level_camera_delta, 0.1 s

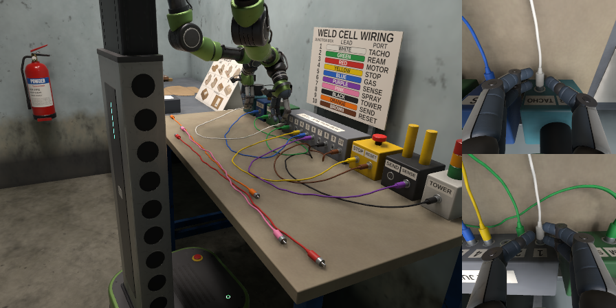R 204 370 1338, 2 100 -4, -45 4 89, 12, tips 0 -15 143, 12 14 146, -12 13 146. L 79 375 1617, 0 100 0, -33 0 94, 19, tips 0 19 145, 12 -18 147, -12 -18 147. Base. Camera 436, 1 37 93, 100 -2 0

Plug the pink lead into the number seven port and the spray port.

R490481454506511503505t500499502i500502501m500503500 L484479486500491500502t500500500i500499500m500499500 B500500500
